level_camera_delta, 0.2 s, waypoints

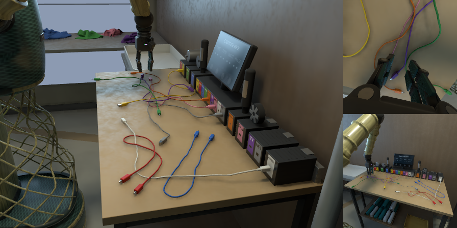R -122 445 1473, 0 100 0, -95 0 -30, 39. Base. Camera 523, 1 43 90, 100 -2 0

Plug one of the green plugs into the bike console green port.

R514497439499503500502 B500500500
